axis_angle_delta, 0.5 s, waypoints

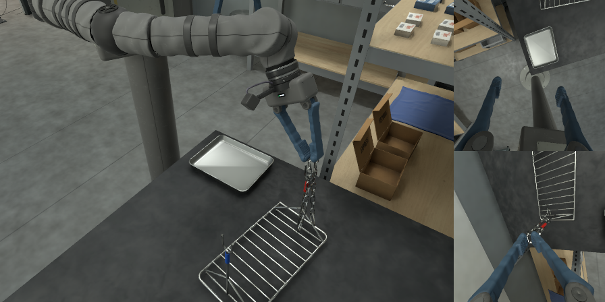R 743 155 246, 50 17 -85, -80 -28 -53, 9. L 380 168 365, 0 0 -100, 0 -100 0, 124. Camera 1127 -221 704, -68 32 -66, 44 90 -1

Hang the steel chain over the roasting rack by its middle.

right position: 0.6 -2.1 -2.9; rotation: 0.73 0.68 0.10 0.1; gripper: 0.0
left position: 0.0 0.0 0.0
